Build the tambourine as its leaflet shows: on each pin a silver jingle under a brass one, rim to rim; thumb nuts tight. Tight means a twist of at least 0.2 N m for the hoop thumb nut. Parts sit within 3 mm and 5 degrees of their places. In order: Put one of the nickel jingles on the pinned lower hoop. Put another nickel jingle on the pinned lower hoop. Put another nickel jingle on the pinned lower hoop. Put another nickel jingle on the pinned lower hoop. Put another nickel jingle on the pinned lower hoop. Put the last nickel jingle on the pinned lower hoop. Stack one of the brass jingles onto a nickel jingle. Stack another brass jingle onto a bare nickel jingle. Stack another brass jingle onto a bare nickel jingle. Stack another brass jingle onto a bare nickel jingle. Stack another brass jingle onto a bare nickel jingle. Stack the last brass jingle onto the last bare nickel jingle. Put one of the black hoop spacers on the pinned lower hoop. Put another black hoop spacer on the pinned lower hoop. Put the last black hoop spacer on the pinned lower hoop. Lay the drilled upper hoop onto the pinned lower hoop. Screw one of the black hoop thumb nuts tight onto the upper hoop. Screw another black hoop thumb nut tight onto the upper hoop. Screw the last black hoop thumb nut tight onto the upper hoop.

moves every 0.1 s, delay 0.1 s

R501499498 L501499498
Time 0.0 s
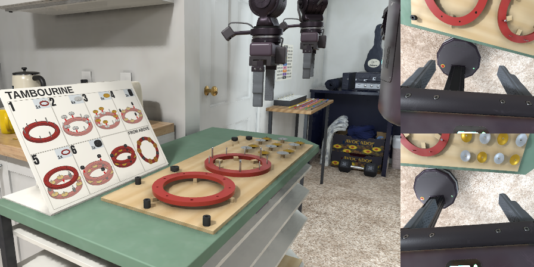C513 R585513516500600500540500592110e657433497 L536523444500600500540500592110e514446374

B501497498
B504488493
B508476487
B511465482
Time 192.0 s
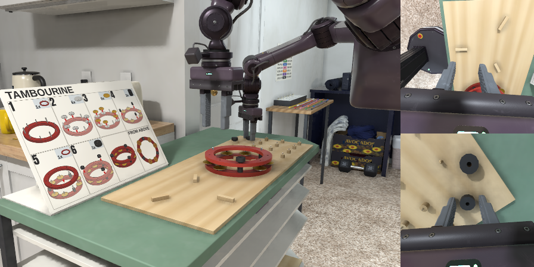C513 R552578585500600500462500593039e616475564 L508536435500600500423500564040e517446364

hold
R501498499
R501491499
R501480499
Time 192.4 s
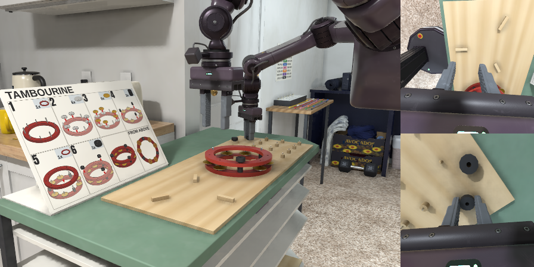C513 R552578585500600500462500593025e616475564 L508536435500600500423500564040e517446364

R501466496
R502458492500496500500
R501468485500478500500
R500485477500459500500
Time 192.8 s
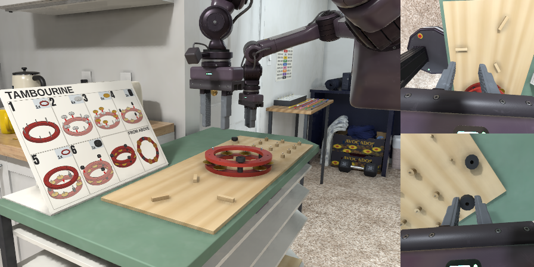C513 R552563583499600500456499590025e620470564 L508536435500600500423500564040e517446364

R500496472500451499500e497489497
R500499470500449500500e494488496
R500499469500448500500e494489496
R500499468500449500500e495492497
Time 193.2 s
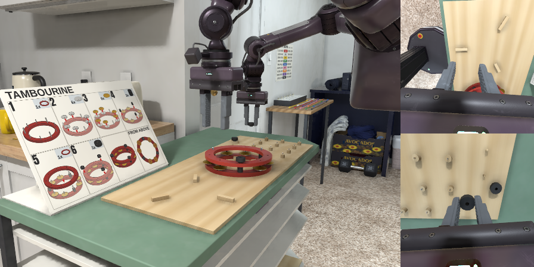C513 R551562571500600500406500535025e620464563 L508536435500600500423500564040e517447364

R501499468500449500500e496500499
R501499469500449500500
R500500469499449500500
R499499469499448500500
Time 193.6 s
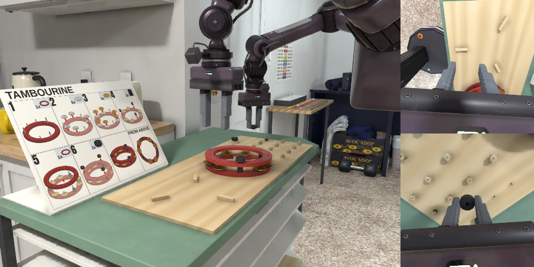C513 R551561557500600500409500459025e619462563 L508536435500600500423500564040e517447364

R500499469500448500500e491499497
R501499468500449501500
R501500468500449500500
R500499469500449500500
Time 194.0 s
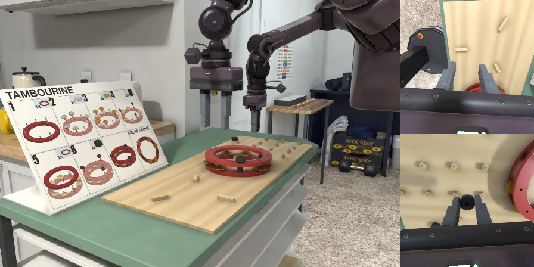C513 R551561544500600500465500406025e616461561 L508536435500600500423500564040e517447364

R500499470499449500500e484489491
R500499469499449500500
R500500469500449500500
R500500469500448501500
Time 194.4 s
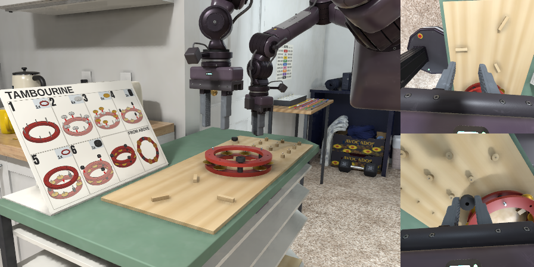C513 R550561530500600500542500409025e610456558 L508536435500600500423500564040e517446364

R501499469499448500500
R501499470500449500500e481488484
R501501473500450500500e482491485
R500502477500454500500e485503492
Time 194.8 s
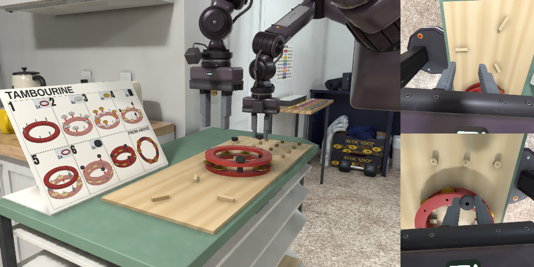C513 R550562517500600500594500466025e602451552 L508536435500600500423500564040e517447364

R501505482499470500500
R501508489499486500500
R501506495
hold
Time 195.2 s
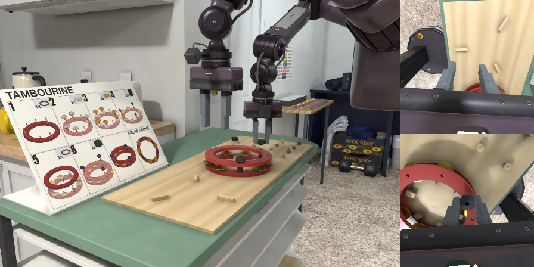C513 R549564510501600500600499505025e597453550 L508536435500600500423500564040e517447364

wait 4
R501499501
hold
R502500501
hold
hold
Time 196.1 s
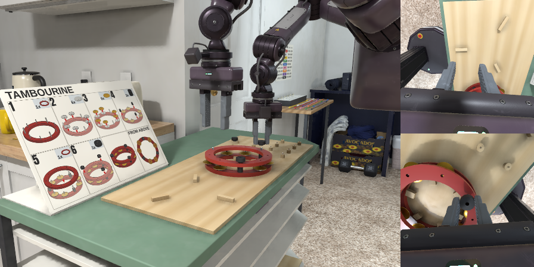C513 R549564510500600500600500504025e597453550 L508536435500600500423500564040e517447364

R502502500
R502505501
R502505501
R502505500
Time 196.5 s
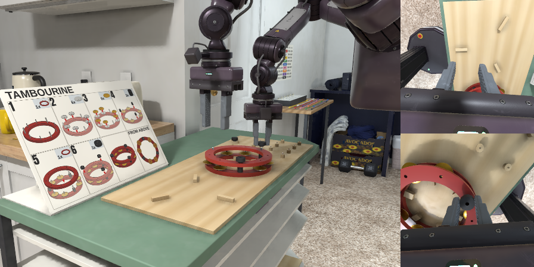C513 R549566510500600500600500504025e597454550 L508536435500600500423500564040e517447364

R502504500
R501504500
hold
hold
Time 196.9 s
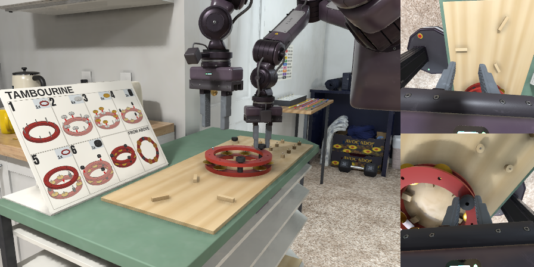C513 R550567511500600500600500504025e596455550 L508536435500600500423500564040e517447364

hold
R501502500500521500500
R501502500501543500500
R501502500500552500500
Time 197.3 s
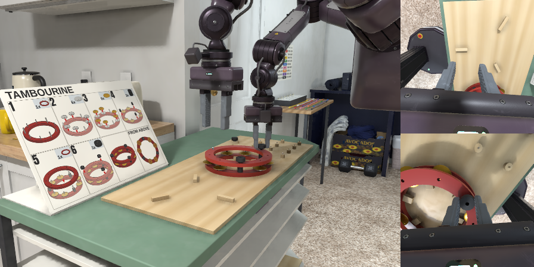C513 R550567511500600500600500492025e597456551 L508536435500600500423500564040e517447364

R502502500500553500500
R502502500500552500500e502511505
R501502500500552500490
R501501500500553500500
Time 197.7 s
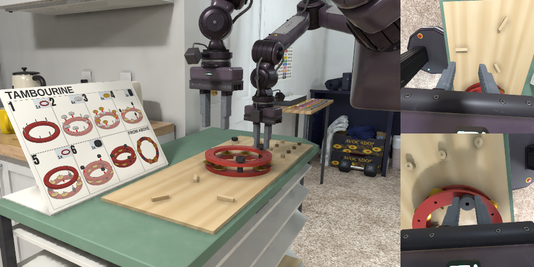C513 R550568511500600500565500424024e598461553 L508536435500600500423500564040e517447364

R501501500500553500500
R501501500500552500500
R501501500500552500500e501510503
R501501500500553500500
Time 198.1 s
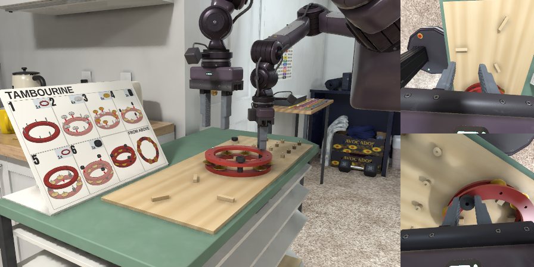C513 R550568511500600500492500400024e599466555 L508536435500600500423500564040e517447364

R501501500500553500500
R501501500500552500500
R501501500500552500500e499502500
R501501500500553500500e497495497
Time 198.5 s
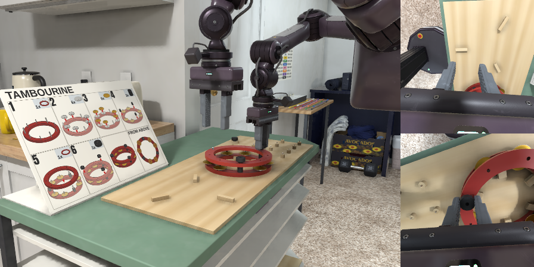C513 R550568511500600500423500436024e600471557 L508536435500600500423500564040e517447364

R501501500500553500500
R501501500500552500500e499504500
R501501500500552500500e497498498
R501501500500552500500
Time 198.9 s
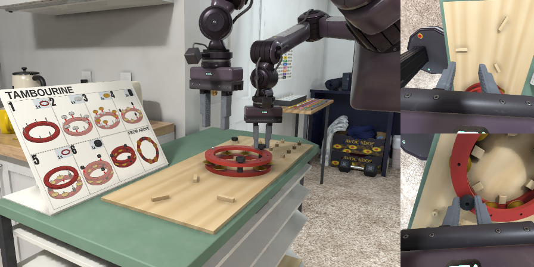C513 R550568511500600500400500510024e600470556 L508536435500600500423500564040e517447364

R501501500500552500500e499502500
R501501500500552500500e498499499
R501501500500551500500
R501501500500551500500e499501499
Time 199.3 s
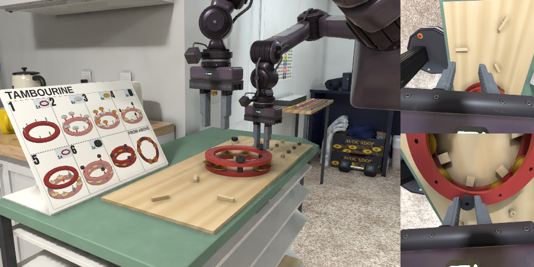C513 R550568511500600500437500578024e600470556 L508536435500600500423500564040e517446364

R501501500500552500500e498498498
R501501500500552500500
R501501500500548500500e500508501
R501501500500530500500 Le499497502
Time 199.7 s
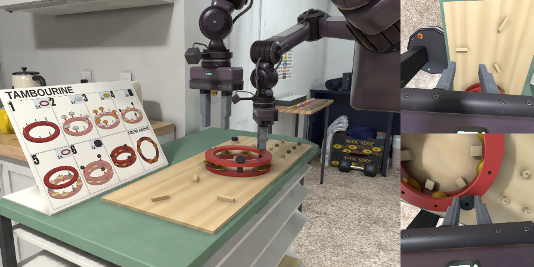C513 R550568511500600500511500599024e600471557 L508536435500600500423500564040e517447364

hold
R501501500500502500500
hold
hold
